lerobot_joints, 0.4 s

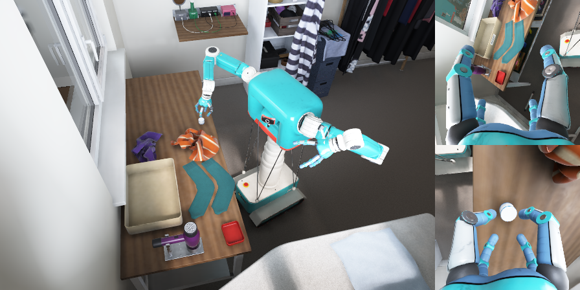R joints 54 89 -51 136 79 -80 114, 369 -342 82, 20 -3 -98, 62 -77 15, 54, tips 0 -34 123, 33 0 123, 0 33 123, -33 0 123. L joints 125 139 -79 118 -40 85 -120, 271 436 395, 55 -53 -64, -73 -68 -7, 126, tips 0 73 123, 73 0 123, 0 -73 123, -73 0 123. Torso joints 336. Base. Camera 1015 976 1382, -33 -58 -74, -87 50 0
{"right_j1.pos": 54.1, "right_j2.pos": 88.8, "right_j3.pos": -51.1, "right_j4.pos": 136.2, "right_j5.pos": 79.2, "right_j6.pos": -79.7, "right_j7.pos": 113.5, "right_grip.pos": 42, "right_thumb_x.pos": 0.0, "right_thumb_y.pos": -33.6, "right_thumb_z.pos": 123.3, "right_index_x.pos": 33.4, "right_index_y.pos": 0.0, "right_index_z.pos": 122.8, "right_middle_x.pos": 0.0, "right_middle_y.pos": 33.4, "right_middle_z.pos": 122.8, "right_ring_x.pos": -33.4, "right_ring_y.pos": 0.0, "right_ring_z.pos": 122.8, "left_j1.pos": 124.6, "left_j2.pos": 139.2, "left_j3.pos": -78.9, "left_j4.pos": 117.7, "left_j5.pos": -40.0, "left_j6.pos": 84.8, "left_j7.pos": -120.4, "left_grip.pos": 100, "left_thumb_x.pos": 0.0, "left_thumb_y.pos": 72.7, "left_thumb_z.pos": 123.1, "left_index_x.pos": 72.8, "left_index_y.pos": 0.0, "left_index_z.pos": 123.1, "left_middle_x.pos": 0.0, "left_middle_y.pos": -72.8, "left_middle_z.pos": 123.1, "left_ring_x.pos": -72.8, "left_ring_y.pos": 0.0, "left_ring_z.pos": 123.1, "t1.pos": 335.9, "forward.pos": 0.0, "left.pos": 0.0, "turn_left.pos": 0.0}

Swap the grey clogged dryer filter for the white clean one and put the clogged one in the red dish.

{"right_j1.pos": 53.5, "right_j2.pos": 80.6, "right_j3.pos": -55.2, "right_j4.pos": 123.1, "right_j5.pos": 83.9, "right_j6.pos": -82.8, "right_j7.pos": 101.7, "right_grip.pos": 43, "right_thumb_x.pos": 0.0, "right_thumb_y.pos": -33.8, "right_thumb_z.pos": 123.4, "right_index_x.pos": 33.8, "right_index_y.pos": 0.0, "right_index_z.pos": 122.9, "right_middle_x.pos": 0.0, "right_middle_y.pos": 33.8, "right_middle_z.pos": 122.9, "right_ring_x.pos": -33.7, "right_ring_y.pos": 0.0, "right_ring_z.pos": 122.9, "left_j1.pos": 124.6, "left_j2.pos": 139.3, "left_j3.pos": -78.9, "left_j4.pos": 117.6, "left_j5.pos": -40.0, "left_j6.pos": 84.8, "left_j7.pos": -120.4, "left_grip.pos": 100, "left_thumb_x.pos": 0.0, "left_thumb_y.pos": 72.7, "left_thumb_z.pos": 123.1, "left_index_x.pos": 72.8, "left_index_y.pos": 0.0, "left_index_z.pos": 123.1, "left_middle_x.pos": 0.0, "left_middle_y.pos": -72.8, "left_middle_z.pos": 123.1, "left_ring_x.pos": -72.8, "left_ring_y.pos": 0.0, "left_ring_z.pos": 123.1, "t1.pos": 335.9, "forward.pos": 0.0, "left.pos": 0.0, "turn_left.pos": 0.0}
